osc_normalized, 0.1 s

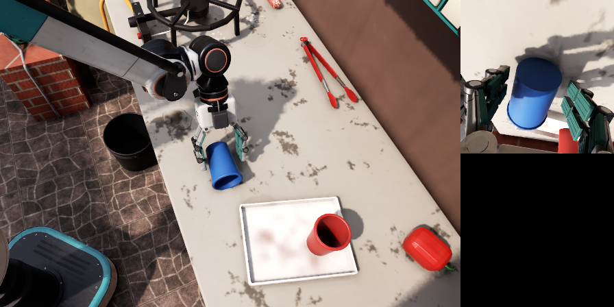R 498 -534 38, -36 -30 -88, 64 -77 0, 88. Camera 132 -673 770, 46 15 -88, 40 -92 5

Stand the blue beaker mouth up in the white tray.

[-0.009, -0.012, 0.009, 0.046, -0.054, 0.000, -0.47]
